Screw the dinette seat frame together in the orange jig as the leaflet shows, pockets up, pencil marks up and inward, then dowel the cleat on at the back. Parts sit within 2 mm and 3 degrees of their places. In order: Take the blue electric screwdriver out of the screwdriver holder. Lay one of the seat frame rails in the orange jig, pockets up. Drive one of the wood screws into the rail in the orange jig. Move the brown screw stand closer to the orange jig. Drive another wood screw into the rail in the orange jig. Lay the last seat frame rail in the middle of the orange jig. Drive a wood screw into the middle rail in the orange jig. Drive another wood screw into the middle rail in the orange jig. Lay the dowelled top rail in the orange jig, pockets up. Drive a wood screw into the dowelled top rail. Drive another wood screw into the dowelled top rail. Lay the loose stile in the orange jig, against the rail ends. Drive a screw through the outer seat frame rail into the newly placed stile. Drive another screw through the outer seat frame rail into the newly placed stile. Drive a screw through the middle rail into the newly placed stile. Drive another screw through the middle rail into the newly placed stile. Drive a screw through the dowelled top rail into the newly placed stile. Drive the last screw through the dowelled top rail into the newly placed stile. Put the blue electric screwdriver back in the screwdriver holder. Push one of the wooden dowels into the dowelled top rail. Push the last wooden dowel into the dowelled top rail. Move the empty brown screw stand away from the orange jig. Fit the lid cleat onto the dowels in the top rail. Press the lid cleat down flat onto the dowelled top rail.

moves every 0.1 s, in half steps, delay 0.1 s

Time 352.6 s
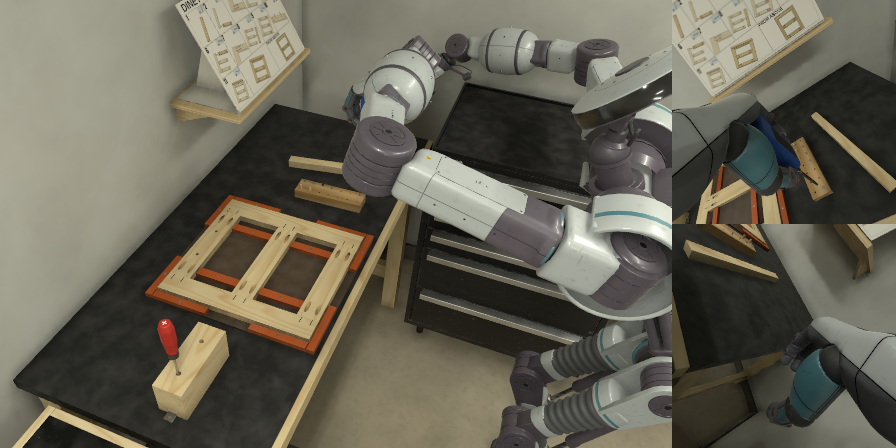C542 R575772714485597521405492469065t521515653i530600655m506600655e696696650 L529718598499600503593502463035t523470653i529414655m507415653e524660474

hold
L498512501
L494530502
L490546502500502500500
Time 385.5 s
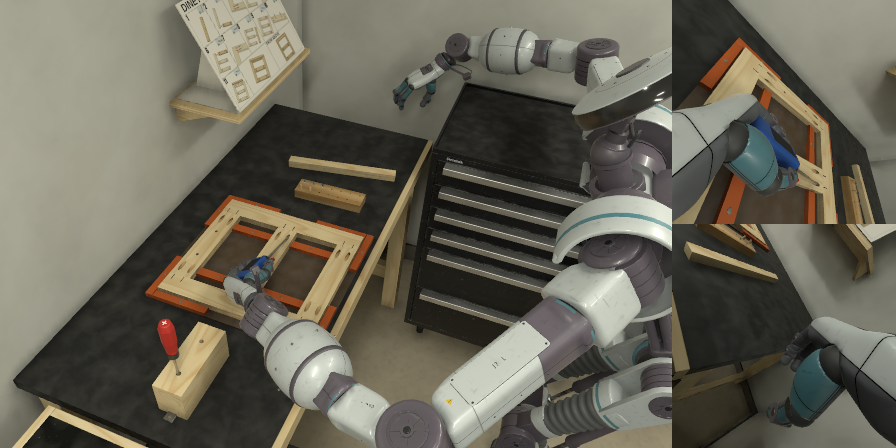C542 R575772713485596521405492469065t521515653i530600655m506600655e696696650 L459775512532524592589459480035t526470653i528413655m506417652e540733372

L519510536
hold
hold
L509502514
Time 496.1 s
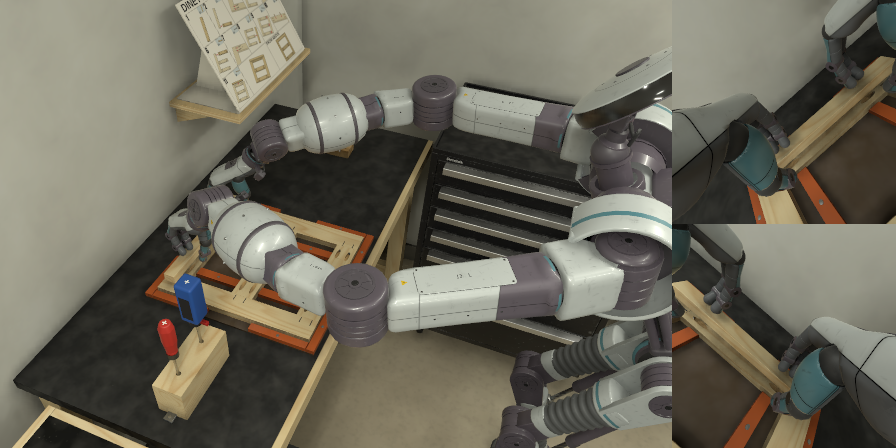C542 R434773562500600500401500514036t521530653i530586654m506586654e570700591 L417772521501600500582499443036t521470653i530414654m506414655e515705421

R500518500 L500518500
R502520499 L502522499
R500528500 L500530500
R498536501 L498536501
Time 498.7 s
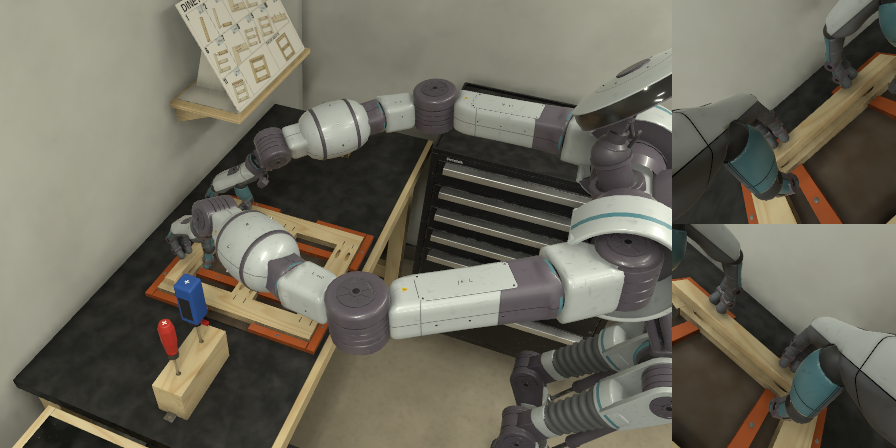C542 R434771562499600500401499514069t521517653i531605655m506607655e571701593 L416770521500600500582501443069t521483653i532392655m505394655e515706419

R525402493i499503499m500501499e511442519 L521400488i498499499m500498499e498446477
R540402492i499496500m500495500e520444531 L532402478i498506500m500504500e502450463
R544414493e527450539 L537414474t500501500m500505500e505458454
R543418495i500497500m500497500e530450542 L535420473e508460450
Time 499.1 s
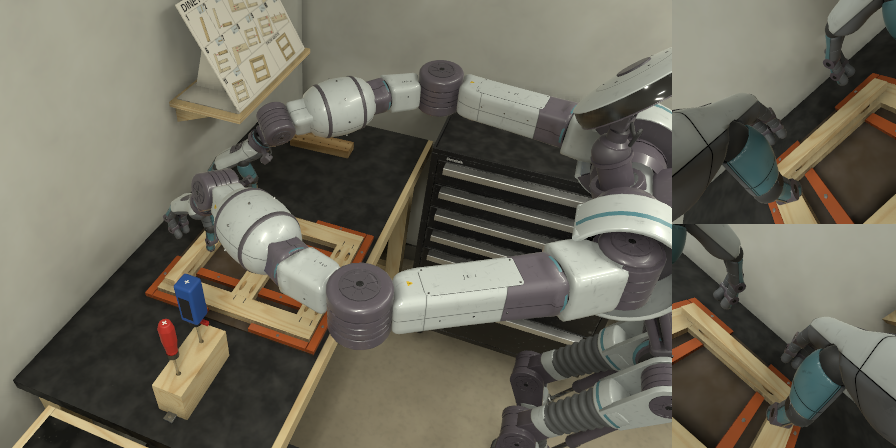C542 R441752561499600501401499514072t521513653i530604655m506605655e575689600 L423751517499600500582501443072t522488653i530395654m505395654e516695412

R544426493e531454538 L537426474e510464452
R540440492 L532440478i500501500
R530456494 L524458483
R516484496 L512482491
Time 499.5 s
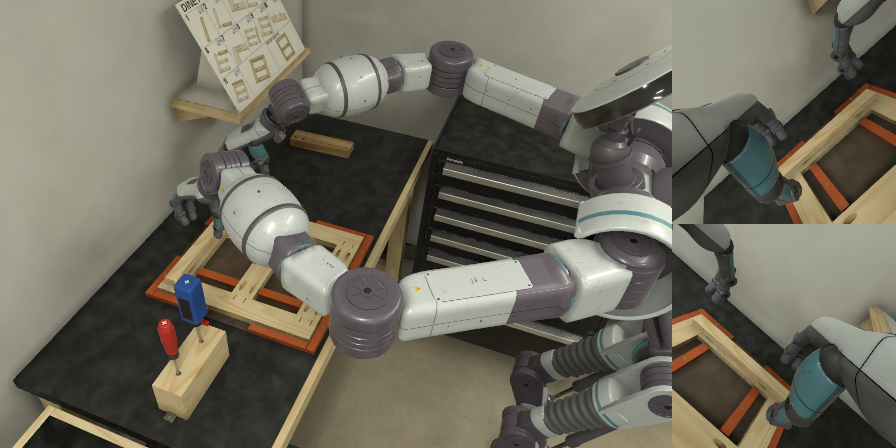C542 R449739560499600501401499514071t521512653i530603655m506604654e580681606 L429738512499600500582500443071t522488653i530397655m505396654e518689404

R502498499
L498508501
hold
hold
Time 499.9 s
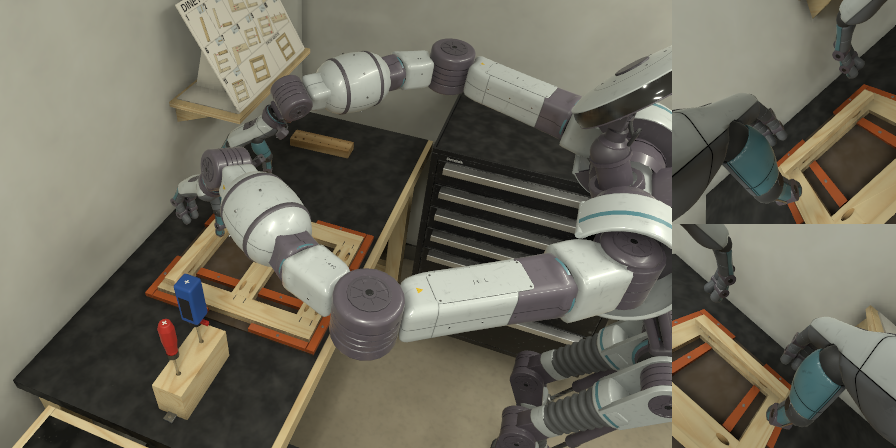C542 R449738560500600500401500514071t521512653i530603655m506604654e580681606 L429737512500600500582500443071t522487653i530397655m505396654e518689403

hold
R502502499 L503502501
R502504499 L503504501
hold
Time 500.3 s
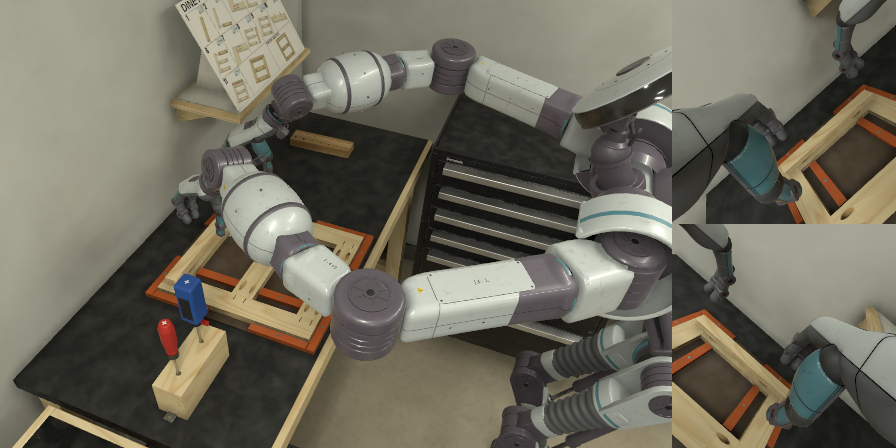C542 R449738559500600500401500514071t521512653i530603655m506604654e580681606 L430737512500600500582500443071t522487653i530397655m505396654e518689403

hold
hold
hold
hold
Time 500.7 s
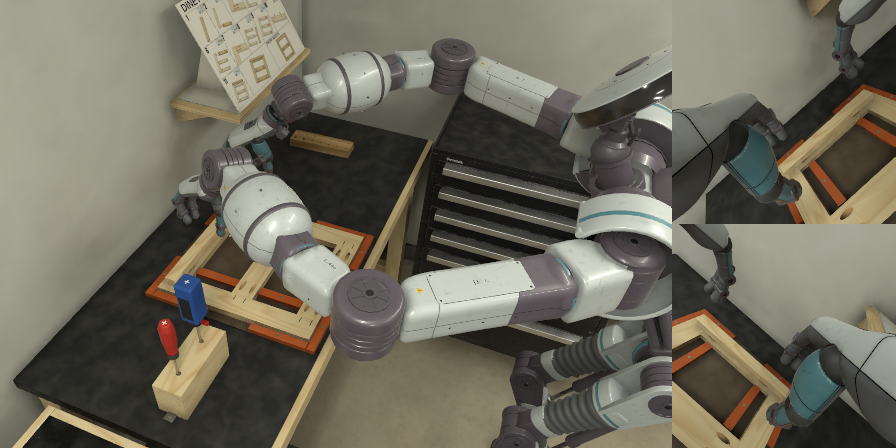C542 R449738559500600500401500514071t521512653i530603655m506604654e580681607 L430737512500600500582500443071t522487653i530397655m505396654e518689403

hold
hold
hold
hold
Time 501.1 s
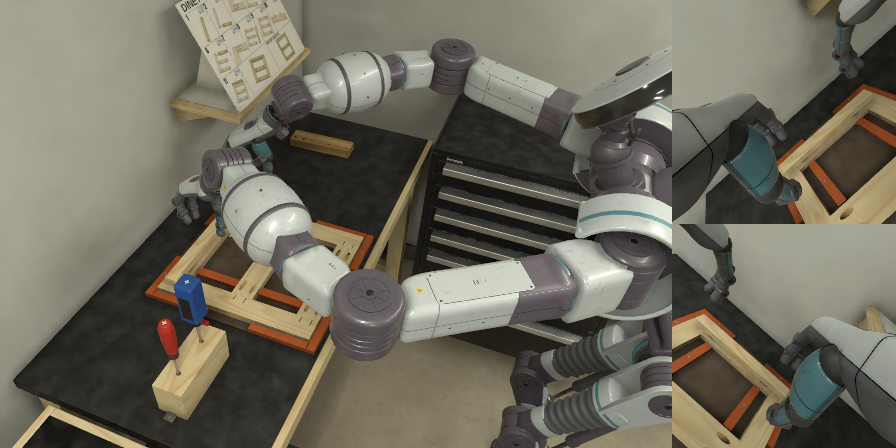C542 R449738559500600500401500514071t521512653i530603655m506604654e580681607 L430737512500600500582500443071t522487653i530397655m505396654e518689403

hold
L500502500
done
